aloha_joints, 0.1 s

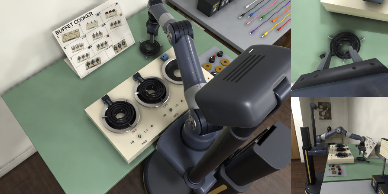R joints 25 72 31 0 77 130, 654 -277 91, -1 1 -100, -42 91 1, 59. Torso joints 530. Base. Camera -62 429 1118, 37 -33 -87, -66 -75 0
[0.436, 1.264, 0.545, 0.001, 1.347, 2.268, 0.54, 0.530, 0.000, 0.000, 0.000]

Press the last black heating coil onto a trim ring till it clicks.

[0.451, 1.361, 0.405, 0.003, 1.386, 2.504, 0.54, 0.530, 0.000, 0.000, 0.000]
